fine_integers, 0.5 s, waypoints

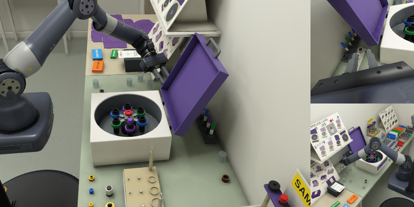R 641 121 137, 42 -77 -48, -88 -47 0, 28. Base. Camera 400 -862 792, 16 78 -61, 99 -16 6
64135,12127,13722,19959,-11889,11846,2769,0,0,0

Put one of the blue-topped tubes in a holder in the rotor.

75648,10371,11773,20211,-11473,12202,2769,-9,-18,0
